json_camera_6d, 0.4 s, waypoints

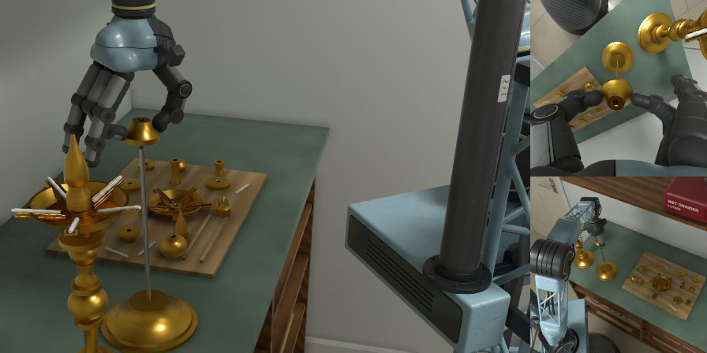R -187 -66 1077, -4 90 43, -75 26 -61, 45, tips 0 -38 160, 30 95 176, 0 30 160, -30 95 176. Base. Camera 756, 3 -90 -43
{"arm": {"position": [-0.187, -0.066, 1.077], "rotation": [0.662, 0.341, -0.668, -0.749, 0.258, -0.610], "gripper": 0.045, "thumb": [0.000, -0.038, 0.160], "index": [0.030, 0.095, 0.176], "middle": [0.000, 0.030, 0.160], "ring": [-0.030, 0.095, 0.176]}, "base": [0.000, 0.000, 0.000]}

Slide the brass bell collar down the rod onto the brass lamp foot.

{"arm": {"position": [-0.189, 0.015, 1.115], "rotation": [0.576, 0.708, -0.409, -0.751, 0.260, -0.607], "gripper": 0.030, "thumb": [0.000, -0.022, 0.153], "index": [0.030, 0.095, 0.176], "middle": [0.000, 0.006, 0.148], "ring": [-0.030, 0.095, 0.176]}, "base": [0.000, 0.000, 0.000]}
